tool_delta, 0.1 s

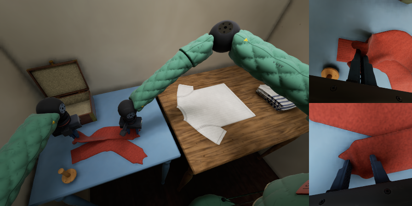R -122 705 397, 1 100 0, -100 1 4, 38. L -383 611 323, 0 100 0, 90 0 45, 4. Base. Camera 1522, 0 75 66, 100 0 0

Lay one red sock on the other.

R500499506500500500500 L500500500500500500501 B500500500
